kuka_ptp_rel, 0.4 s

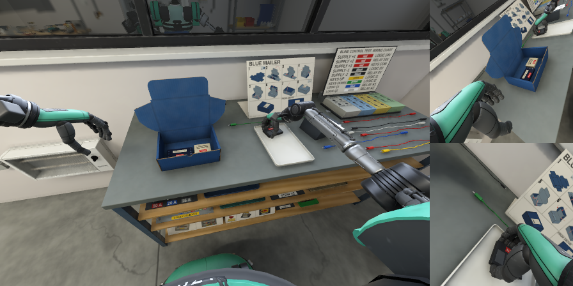R joints 41 50 -30 73 58 -56 -4, 601 -402 19, -1 -1 -100, 99 14 -1, 51, tips 16 13 124, 21 79 125, 4 80 125, -12 81 122, -28 77 109. L joints 39 66 -22 111 86 -73 -2, 474 263 188, -7 -11 -99, -82 57 0, 50, tips 15 -15 125, 21 -80 125, 4 -80 125, -12 -80 122, -27 -82 109. Torso joints 291. Base. Head -12 41. Camera 116 -17 498, 68 -15 -72, -20 -98 2

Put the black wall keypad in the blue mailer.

R: PTP_REL {A1 0.37, A2 0.41, A3 0.18, A4 0.76, A5 0.10, A6 -0.88, A7 0.40}
R: GRIP(36.0)
R: SET_thumb({thumb_x -1.1, thumb_y 0.7, thumb_z -0.1})
R: SET_index({index_x -0.7, index_y -1.9, index_z -0.2})
R: SET_middle({middle_x -0.3, middle_y -2.2, middle_z -0.1})
R: SET_ring({ring_x 0.0, ring_y -1.4, ring_z -0.5})
R: SET_little({little_x 0.0, little_y -2.6, little_z 0.0})
L: PTP_REL {A1 -0.05, A2 0.05, A3 0.03, A4 0.04, A5 0.03, A6 0.03, A7 0.00}
